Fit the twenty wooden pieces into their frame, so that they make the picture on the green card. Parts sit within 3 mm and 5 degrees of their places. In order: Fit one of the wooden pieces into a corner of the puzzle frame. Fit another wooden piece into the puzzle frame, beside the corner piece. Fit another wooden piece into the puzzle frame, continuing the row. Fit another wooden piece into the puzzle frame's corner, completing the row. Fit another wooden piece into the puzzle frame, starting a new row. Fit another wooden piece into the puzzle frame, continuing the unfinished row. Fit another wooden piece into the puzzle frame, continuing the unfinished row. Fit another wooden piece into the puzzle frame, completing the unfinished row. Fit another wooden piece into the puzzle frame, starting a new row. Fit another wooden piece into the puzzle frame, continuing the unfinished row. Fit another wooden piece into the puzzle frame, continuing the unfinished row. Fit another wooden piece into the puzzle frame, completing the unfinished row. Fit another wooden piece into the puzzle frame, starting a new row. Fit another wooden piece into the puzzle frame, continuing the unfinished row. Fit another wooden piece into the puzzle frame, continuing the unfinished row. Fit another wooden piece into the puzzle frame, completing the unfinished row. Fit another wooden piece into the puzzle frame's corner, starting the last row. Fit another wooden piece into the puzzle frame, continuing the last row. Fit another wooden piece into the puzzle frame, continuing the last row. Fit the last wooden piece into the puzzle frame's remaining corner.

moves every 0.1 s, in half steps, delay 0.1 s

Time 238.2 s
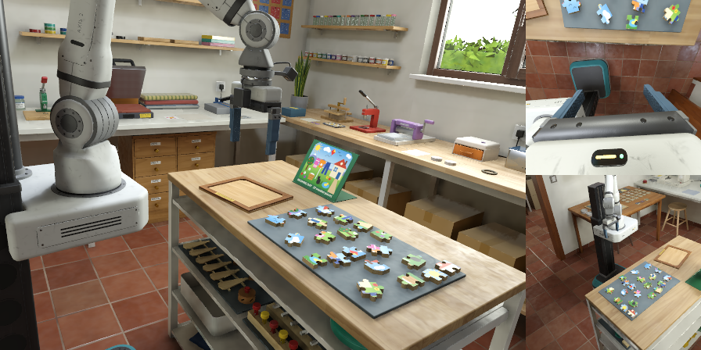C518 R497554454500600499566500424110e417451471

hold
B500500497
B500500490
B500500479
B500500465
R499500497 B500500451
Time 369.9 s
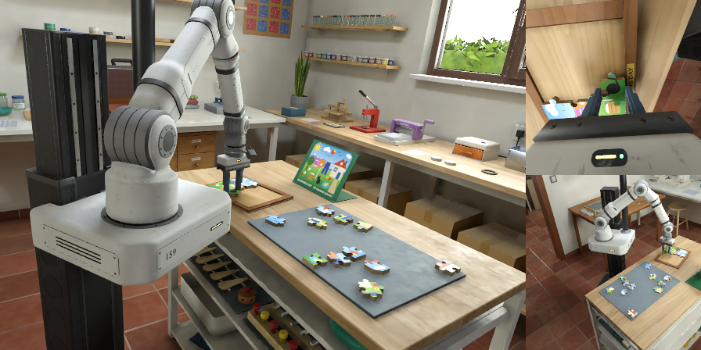C518 R483623566500600500430500428043e466488516

R498502499
R500504500
R500504500
R500504500
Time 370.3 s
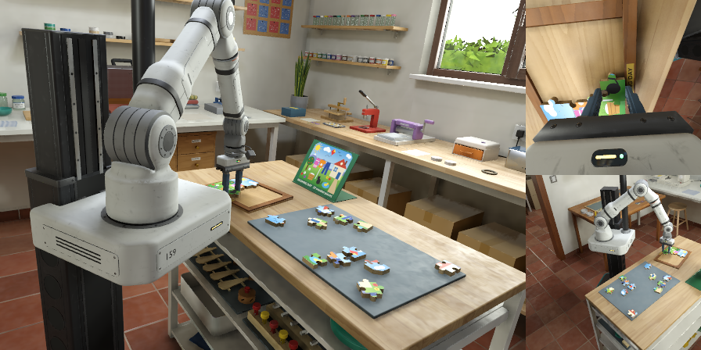C518 R483624566500600500430500428043e466488517

R500504500
R500506500
R500506500
R500504500
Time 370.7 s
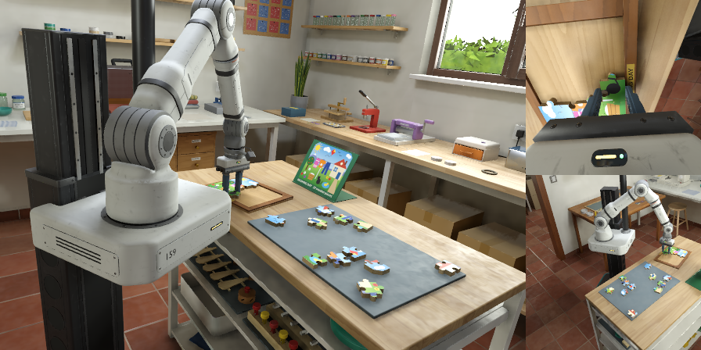C518 R483625566500600500430500428043e466489517

R500502500
R500500500500500500510
R500500500500500500507
hold
hold
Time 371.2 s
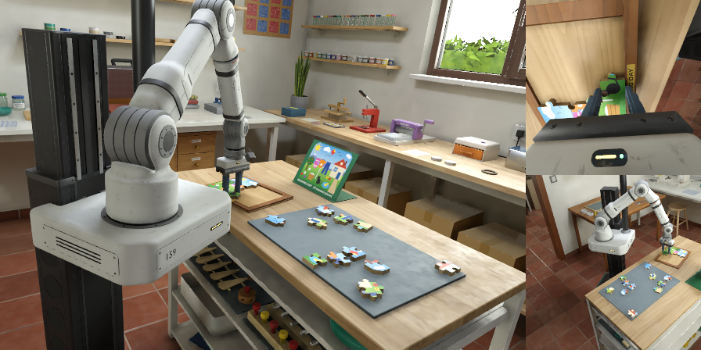C518 R483625566500600500430500428049e466489517

hold
hold
R500488500
R503474499
R514460494500494500500
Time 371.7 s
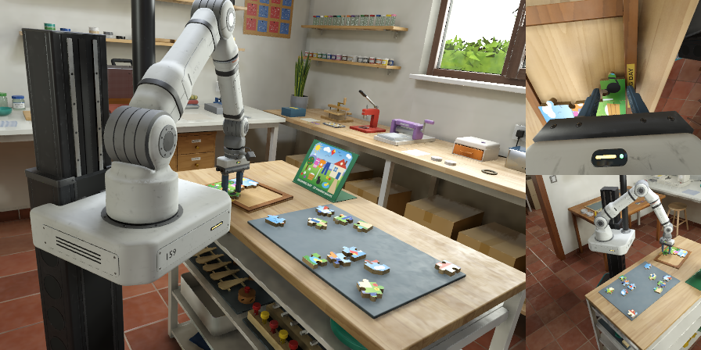C518 R483623566500600500430500428050e466488516

R534456486500484500500
R567460473500470500500
R596472461500456500500
R614486452500448500500
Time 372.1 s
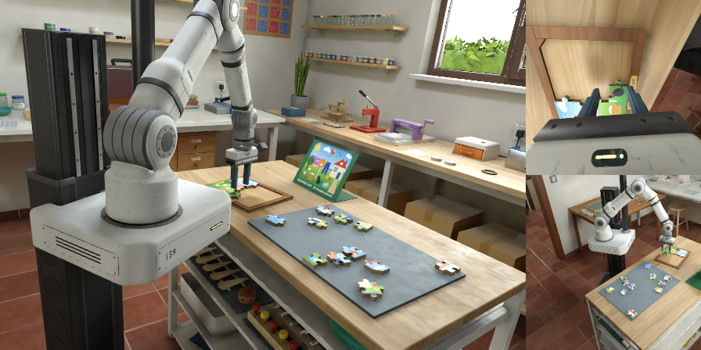C518 R495615561500600500446500416050e472483509

R621496451500444500500
R624500450500442500500
R624500450500442500500
R622500450500442500500
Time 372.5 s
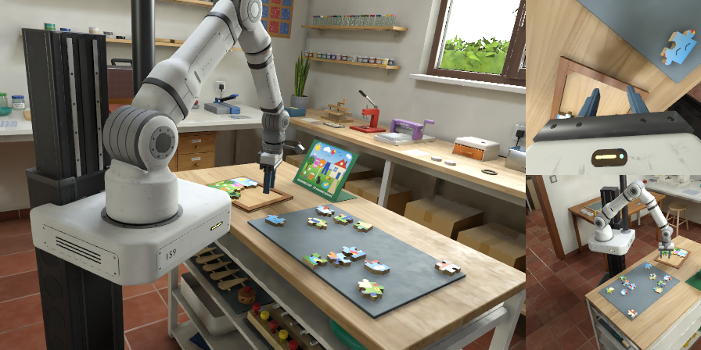C518 R520615550499600500483500401050e486484503

R623500452501440498500
R623500452501438498500
R624500450499438497500
R621500451499438497500
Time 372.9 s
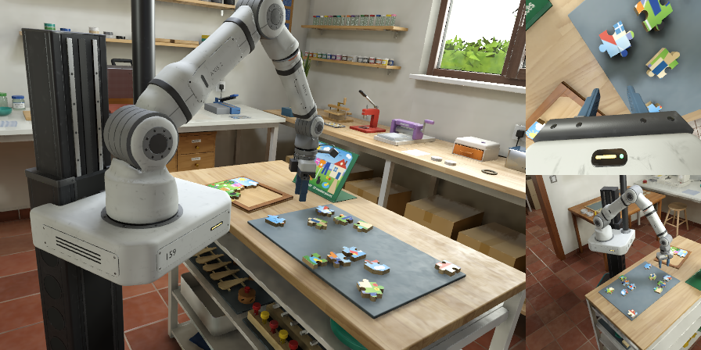C518 R545615539500600500525500403050e499488496

R618502452500440500500
R604504458500446500500
R587510465501454498500
R562514475499466497500
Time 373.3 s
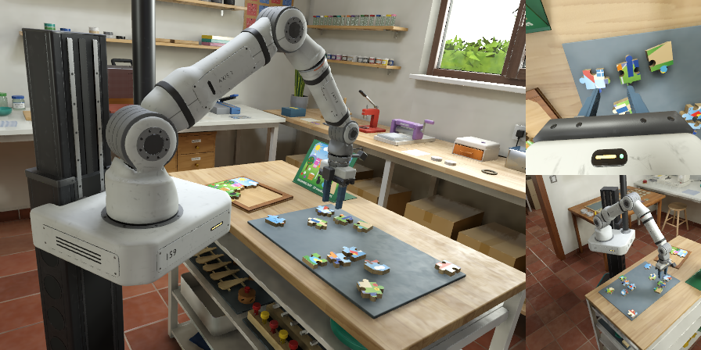C518 R566616530499600500560501420050e510495490

R541518485499478497500
R520516492
R505512498500496500500
R500506500
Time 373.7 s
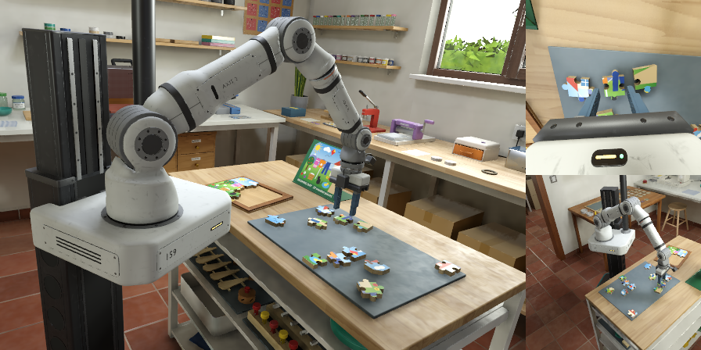C518 R572619528500600500568500427050e514499490

hold
hold
hold
R500510500
R503520499
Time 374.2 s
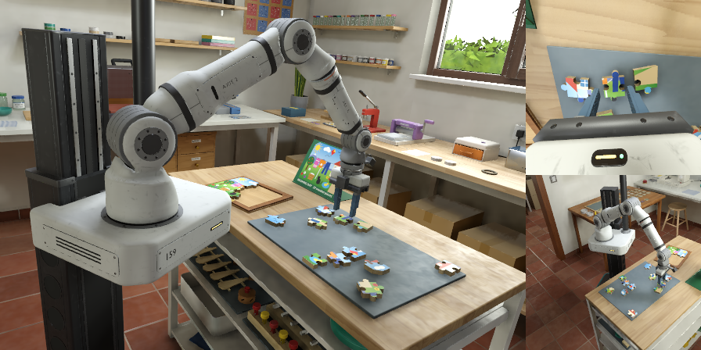C518 R572620528500600500568500427050e514499490

R503524499
R500518500
R498514499
R500508500
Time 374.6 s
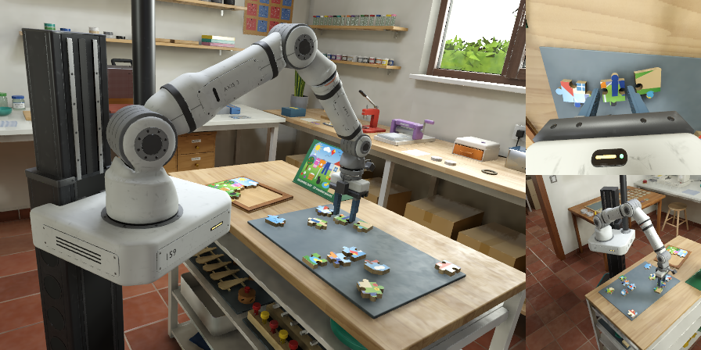C518 R572624528500600500568500427050e515502491

R500504500
R500502500
R498500499500500500460
R500500500500500500460
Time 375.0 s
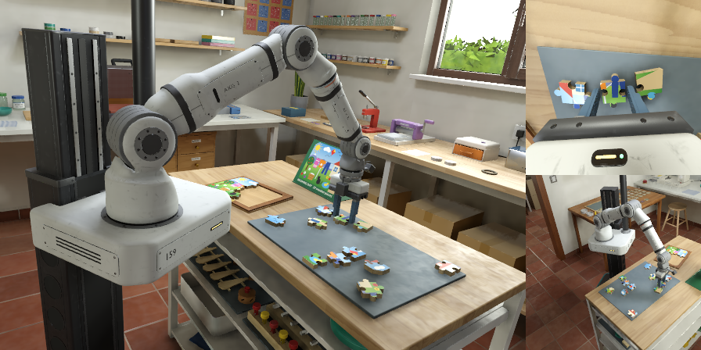C518 R572625528500600500568500427050e515503491

R500500500500500500460
R500500500500500500460
R500500500500500500490
R500500500500500500490
R500500500500500500490
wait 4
R500486500
R497470501
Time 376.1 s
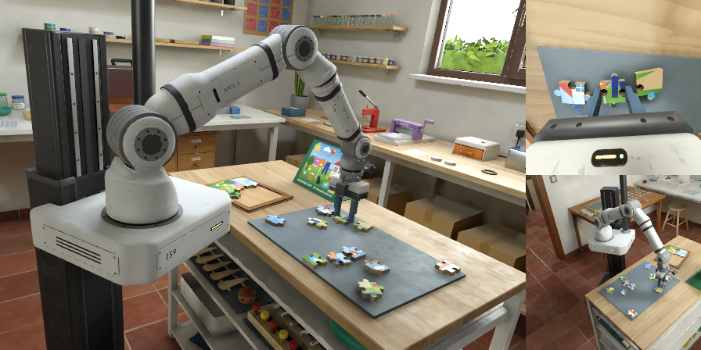C518 R572625528500600500568500427043e515502491

R481456511
R457456523
R425466543
R396480555
